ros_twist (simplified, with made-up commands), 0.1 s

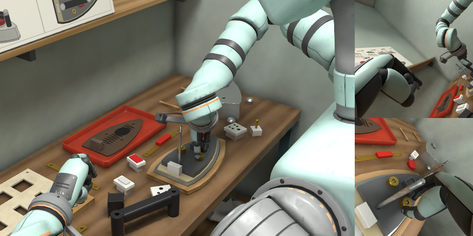R 433 -191 53, 0 0 -100, 32 -95 0, 23, tips 13 22 104, 20 57 106, 5 57 105. L 450 132 167, 33 -78 -53, -20 48 -85, 0, tips 18 -37 67, 15 -39 104, 5 -37 62. Base. Camera -43 596 650, 50 -72 -49, -82 -58 3

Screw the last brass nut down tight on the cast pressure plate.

right_twist: {linear: {x: -0.012, y: -0.003, z: -0.012}, angular: {x: -0.03, y: 0.05, z: 0.94}}
right_gripper: {position: 0.023}
right_thumb: {thumb_x: 0.000, thumb_y: 0.000, thumb_z: 0.000}
right_index: {index_x: 0.000, index_y: 0.000, index_z: 0.000}
right_middle: {middle_x: 0.000, middle_y: 0.000, middle_z: 0.000}
left_twist: {linear: {x: 0.000, y: 0.000, z: 0.000}, angular: {x: 0.00, y: 0.00, z: 0.00}}
left_gripper: {position: 0.000}
left_thumb: {thumb_x: 0.000, thumb_y: 0.000, thumb_z: 0.000}
left_index: {index_x: 0.000, index_y: 0.000, index_z: 0.000}
left_middle: {middle_x: 0.000, middle_y: 0.000, middle_z: 0.000}
cmd_vel: {linear: {x: 0.000, y: 0.000}, angular: {z: 0.00}}
